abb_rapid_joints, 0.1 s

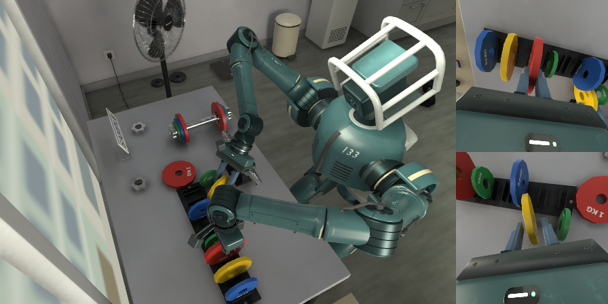R joints 135 37 -125 126 -100 48 -110, 456 -91 930, 55 23 -81, 39 -92 0, 36. L joints 124 16 -122 69 -53 85 -138, 544 113 965, 0 0 -100, 2 -100 0, 13. Torso joints 254. Base. Camera 686 426 1732, -28 -59 -75, -90 43 1
T_ROB_R: MoveAbsJ [135.3,36.8,-125.3,126.0,-99.6,48.4,-110.2], vmax, fine, tool0;
T_ROB_R: g_MoveTo 36.0;
T_ROB_L: MoveAbsJ [123.7,16.5,-121.6,68.8,-52.6,84.6,-137.5], vmax, fine, tool0;
T_ROB_L: g_MoveTo 13.0;
Set_torso [253.7];
Set_base [0.0,0.0,0.0];

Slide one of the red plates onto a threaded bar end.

T_ROB_R: MoveAbsJ [135.4,36.8,-125.3,126.1,-99.6,48.4,-110.0], vmax, fine, tool0;
T_ROB_R: g_MoveTo 0.0;
T_ROB_L: MoveAbsJ [124.0,16.5,-121.5,68.8,-52.5,84.9,-137.5], vmax, fine, tool0;
T_ROB_L: g_MoveTo 0.0;
Set_base [-0.1,-0.1,0.0];
